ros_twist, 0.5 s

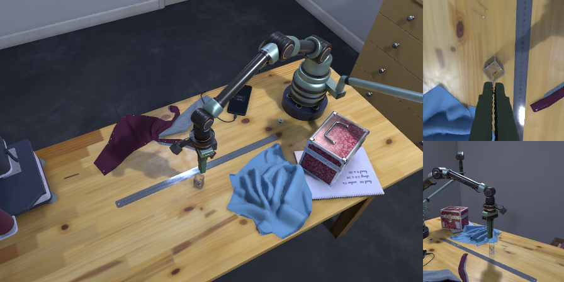R 536 150 862, 0 0 -100, -10 -99 0, 3. Camera 806 680 1771, -30 -53 -79, -89 46 3

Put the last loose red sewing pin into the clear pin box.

twist: {linear: {x: 0.017, y: 0.000, z: -0.051}, angular: {x: -0.01, y: 0.00, z: -0.02}}
gripper: {position: 0.009}
